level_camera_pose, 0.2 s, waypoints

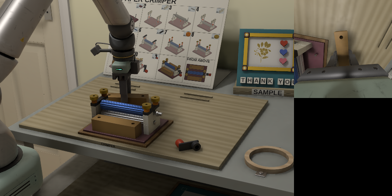R -93 566 1401, 0 100 0, 19 0 98, 34. Camera 611, -2 38 92, 100 5 0
R477642600500600500519500598034

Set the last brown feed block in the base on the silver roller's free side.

R477640600500600500520500598028
